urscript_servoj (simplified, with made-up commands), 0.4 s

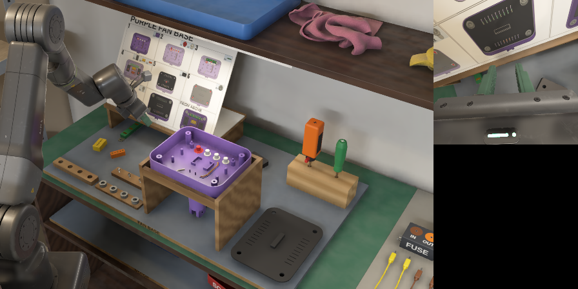R joints 11 50 86 -37 19 -108, 673 -216 916, 42 -28 -86, -74 -66 -14, 32. Torso joints 482. Camera -757 -458 1908, 79 1 -61, 1 -100 -1
servoj([0.1901, 0.8720, 1.5075, -0.6476, 0.3305, -1.8813])
rq_move(180)
set_torso([0.482])

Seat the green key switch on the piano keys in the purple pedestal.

servoj([0.1078, 0.9958, 1.5269, -1.3413, 0.2700, -1.3612])
